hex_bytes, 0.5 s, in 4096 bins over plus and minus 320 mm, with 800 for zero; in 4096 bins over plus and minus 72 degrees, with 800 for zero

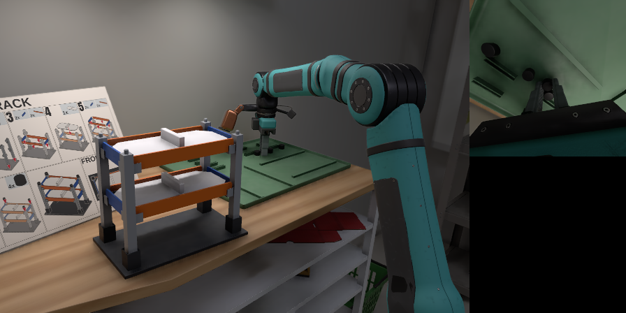R 115 427 1307, 0 100 0, 14 0 -99, 19. Camera 446, 1 33 95, 100 -4 0

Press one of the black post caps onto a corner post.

7888E16667FA8017E3FFF
